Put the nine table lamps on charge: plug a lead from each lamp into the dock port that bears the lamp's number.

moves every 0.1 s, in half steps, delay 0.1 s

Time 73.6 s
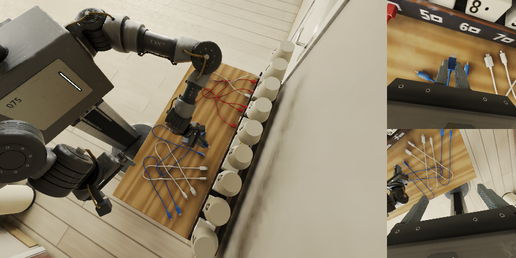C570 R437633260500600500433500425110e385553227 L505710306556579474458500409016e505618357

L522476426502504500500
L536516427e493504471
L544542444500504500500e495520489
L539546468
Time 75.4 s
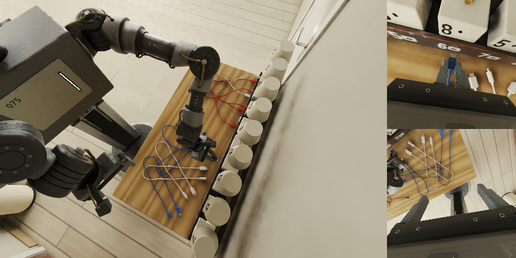C570 R437633260500600500433500425110e385553227 L516713290555579473456500410016e503618352

L509500495
L511500495
L511498495
L511498495
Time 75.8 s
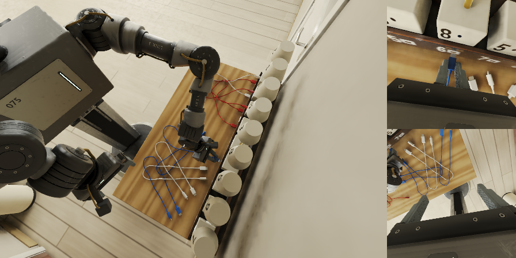C570 R437633260500600500433500425110e385553227 L517714289555579473456500410016e503618352

L511498495
L511500495
L513500493498500498500
L515500491
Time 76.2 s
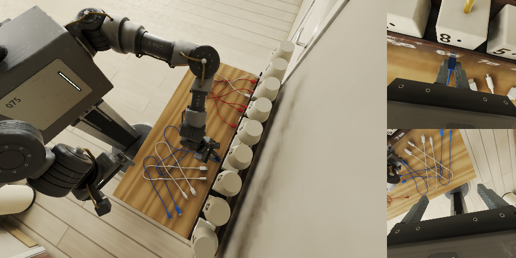C570 R436633260500600500433500425110e385553227 L519713288555579473456500410016e503618352

L517500492
L517500490
L515500491
hold
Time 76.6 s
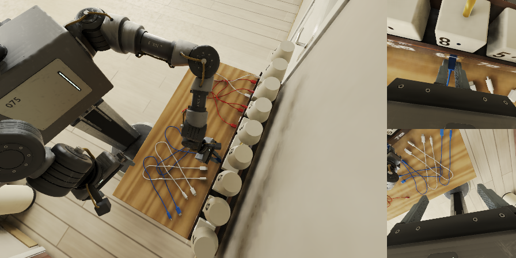C570 R436633260500600500433500425110e385553227 L520713287555579473456500410016e503618352

hold
hold
hold
L509500495
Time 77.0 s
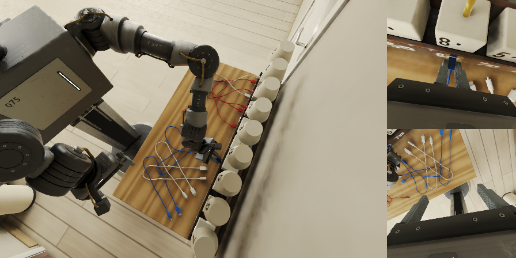C570 R436633260500600500433500425110e385553227 L520713287555579473456500410016e503618352

L502500498498500498514
L500500498498500498511
hold
hold
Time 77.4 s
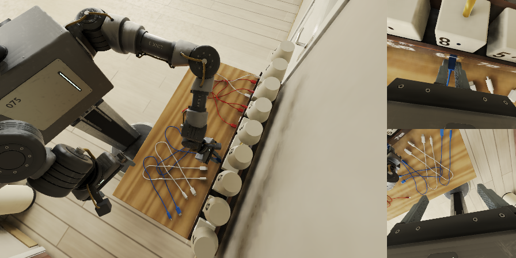C570 R437633260500600500433500425110e385553227 L520713287555579473456500410021e504618352

L496496504
L487482511500498500500
L476466518500494500500
L459448528500482500500e496472478
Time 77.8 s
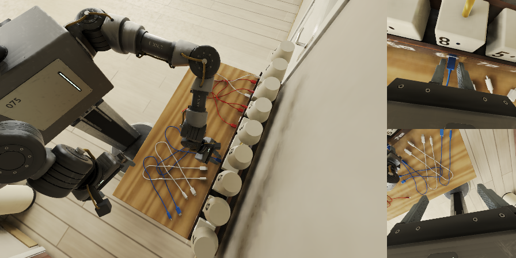C570 R437633260500600500433500425110e385553227 L519712288555579473456500410027e504617352

L448442537500466500500e486468444
L450444541500452500500e472458415
L458458542502444500500e458452399
L465468545502438500500e451438392
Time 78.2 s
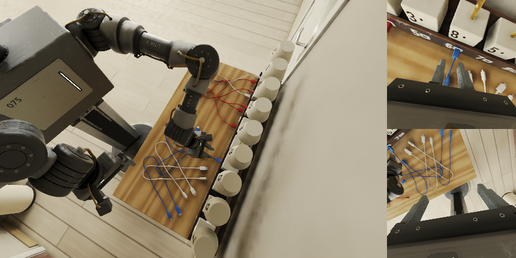C570 R437633260500600500433500425110e385553227 L511702295559579483474499404027e502611344

L469478549502436498503e444440400
L471484551502438498500e446452416
L471490551502438498500e454466437
L471496549502438500500e464474454
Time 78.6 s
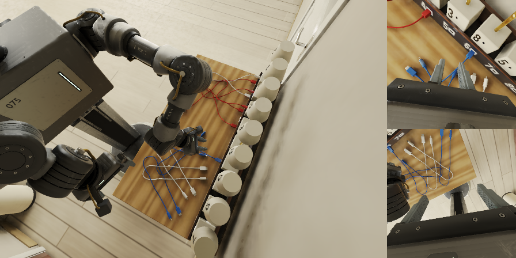C570 R437633260500600500433500425110e385553227 L504697303561579508514499401030e492600326

L471500547502438500500e466478460
L471502545502438500500e471476467
L471508543502438500500e477484473
L472512539500438500500e489498487
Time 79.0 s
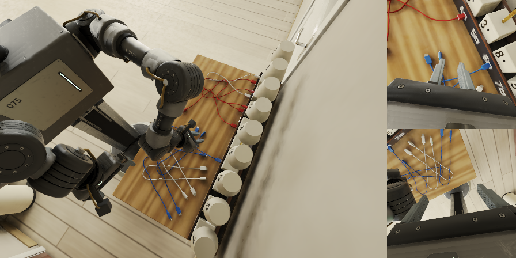C570 R437633260500600500433500425110e385553228 L498697313553579532552499415030e486596318

L474518536500440502500e495508493
L477526530500442502500e500516498
L482530522500448500500e504522500
L484536515500462500500
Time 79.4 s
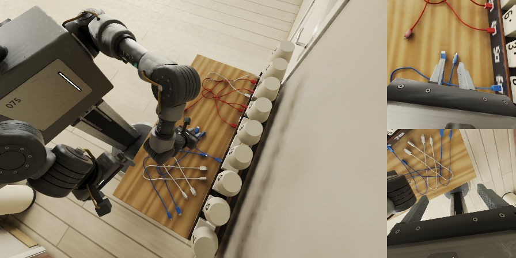C570 R437633260500600500433500425110e385553227 L493700320535579550582500443030e484596316

L489538509500476500500
L495528506
hold
L500500500500500500500
